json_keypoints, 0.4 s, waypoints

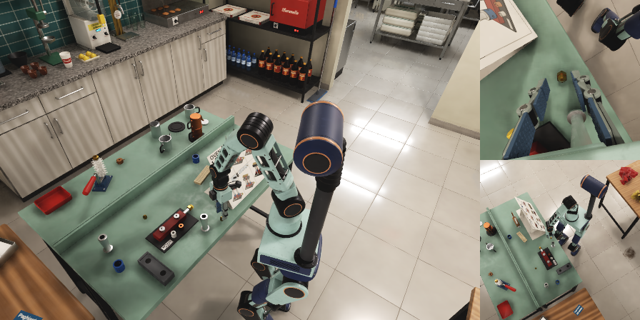R 326 -46 52, 1 -1 -100, -78 63 -1, 40. Base. Camera -18 810 1199, 21 -72 -66, -96 -30 1
{"arm": {"points": [324.7, -45.7, 171.9, 349.3, -65.1, 52.2, 302.3, -27.5, 51.6]}, "base": [0.0, 0.0, 0.000]}

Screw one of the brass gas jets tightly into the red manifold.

{"arm": {"points": [324.0, -43.9, 152.9, 344.0, -67.0, 33.0, 305.5, -20.6, 32.8]}}
